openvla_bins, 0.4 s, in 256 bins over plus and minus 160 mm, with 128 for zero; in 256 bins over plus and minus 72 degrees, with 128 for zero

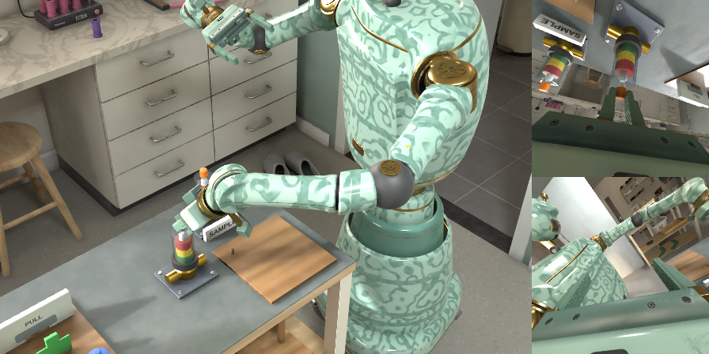R -34 -321 1687, 67 50 -55, -70 68 -22, 110. L -173 96 1478, -54 36 77, -58 50 -64, 16. Camera 1141, -1 -79 -61

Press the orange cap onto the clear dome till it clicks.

128 128 128 128 128 128 255 128 130 129 128 128 128 0
